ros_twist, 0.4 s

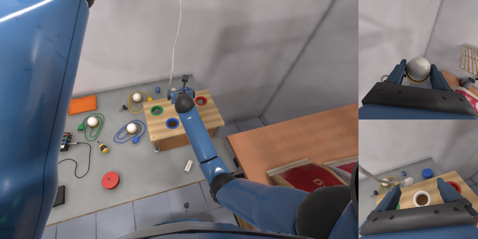R 706 -98 1098, 84 -4 -55, -5 -100 1, 94. L 692 -135 1840, 59 -73 -34, -78 -63 0, 61. Base. Head -8 55. Camera 103 -10 1733, 57 -8 -82, -14 -99 0

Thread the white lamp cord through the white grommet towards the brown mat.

right_twist: {linear: {x: 0.006, y: 0.026, z: 0.004}, angular: {x: -0.06, y: -0.29, z: -0.24}}
right_gripper: {position: 0.094}
left_twist: {linear: {x: 0.000, y: 0.000, z: 0.000}, angular: {x: 0.00, y: 0.00, z: 0.00}}
left_gripper: {position: 0.051}
cmd_vel: {linear: {x: 0.000, y: 0.000}, angular: {z: 0.000}}
head: {pan: 0.00, tilt: 0.00}
